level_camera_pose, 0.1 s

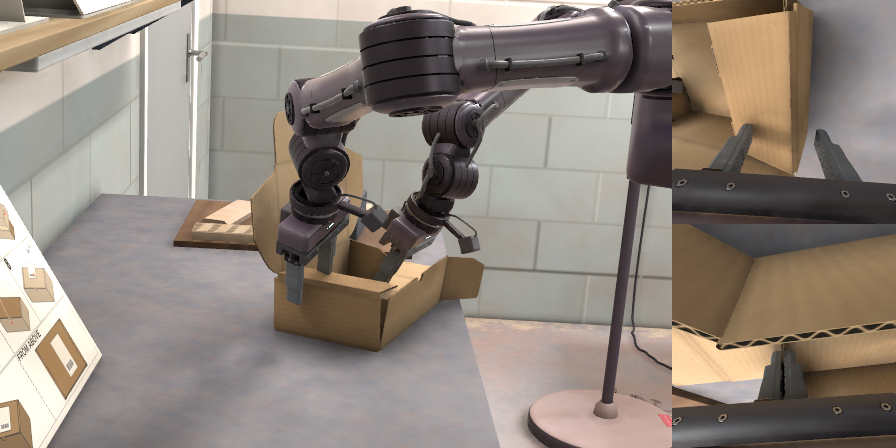R 101 528 1644, -42 88 23, -48 0 -88, 2. L -11 469 1440, -2 92 39, -51 33 -80, 67. Base. Camera 1412, 1 26 97, 100 -5 0
R525632661458588523452500412002 L497617610498592539449533420067 B500500500

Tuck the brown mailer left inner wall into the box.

R526634661461590521452500412000 L497621611487591540448528419064
